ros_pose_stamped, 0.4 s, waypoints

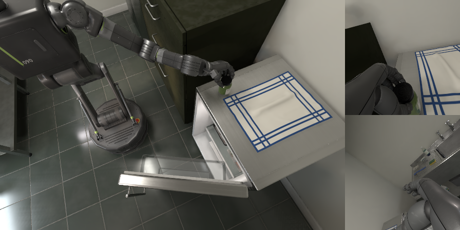R 413 -90 1370, 19 98 -6, 98 -20 -7, 96, tips 15 -12 123, 21 106 124, 4 106 125, -13 107 122, -28 104 102. L 422 722 946, 34 33 -88, 32 -92 -22, 42, tips 15 -20 124, 21 -76 125, 4 -77 125, -12 -71 122, -28 -73 109. Camera 765 356 1587, -41 10 -91, 39 92 -8
right_pose: {position: {x: 0.4135, y: -0.0901, z: 1.3704}, orientation: {x: -0.577, y: -0.442, z: -0.514, w: 0.455}}
right_gripper: {position: 0.0960}
right_thumb: {thumb_x: 0.0149, thumb_y: -0.0120, thumb_z: 0.1231}
right_index: {index_x: 0.0211, index_y: 0.1056, index_z: 0.1242}
right_middle: {middle_x: 0.0039, middle_y: 0.1063, middle_z: 0.1253}
right_ring: {ring_x: -0.0125, ring_y: 0.1067, ring_z: 0.1216}
right_little: {little_x: -0.0281, little_y: 0.1044, little_z: 0.1022}
left_pose: {position: {x: 0.4220, y: 0.7224, z: 0.9456}, orientation: {x: -0.960, y: -0.138, z: -0.200, w: 0.142}}
left_gripper: {position: 0.0416}
left_thumb: {thumb_x: 0.0146, thumb_y: -0.0198, thumb_z: 0.1241}
left_index: {index_x: 0.0210, index_y: -0.0762, index_z: 0.1254}
left_middle: {middle_x: 0.0040, middle_y: -0.0765, middle_z: 0.1252}
left_ring: {ring_x: -0.0121, ring_y: -0.0713, ring_z: 0.1216}
left_little: {little_x: -0.0280, little_y: -0.0734, little_z: 0.1093}

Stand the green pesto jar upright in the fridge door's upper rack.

right_pose: {position: {x: 0.4130, y: -0.0915, z: 1.3705}, orientation: {x: -0.576, y: -0.442, z: -0.515, w: 0.455}}
left_pose: {position: {x: 0.4551, y: 0.6362, z: 0.9726}, orientation: {x: -0.966, y: -0.086, z: -0.207, w: 0.131}}
left_gripper: {position: 0.0264}
left_thumb: {thumb_x: 0.0186, thumb_y: -0.0554, thumb_z: 0.1122}
left_index: {index_x: 0.0199, index_y: -0.0527, index_z: 0.1202}
left_middle: {middle_x: 0.0046, middle_y: -0.0625, middle_z: 0.1219}
left_ring: {ring_x: -0.0121, ring_y: -0.0688, ring_z: 0.1216}
left_little: {little_x: -0.0280, little_y: -0.0709, little_z: 0.1093}
